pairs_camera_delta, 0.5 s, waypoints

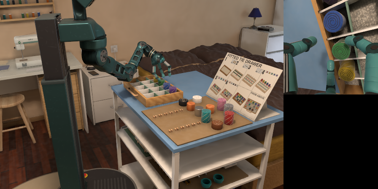R 149 -123 1850, 39 90 18, -81 24 53, 67, tips 0 -41 153, 37 21 153, -37 21 153. Base. Camera 724, -3 -92 -39

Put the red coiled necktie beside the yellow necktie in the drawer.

position x=+98 y=+38 z=-149 rotation rx=-0.2 ry=-1.3 rz=-0.4 grip=+1 thumb thumb_x=+0 thumb_y=+0 thumb_z=+0 index index_x=+1 index_y=+0 index_z=+0 middle middle_x=+0 middle_y=+0 middle_z=+0 | base forward=+0 left=+0 turn_left=+0.0
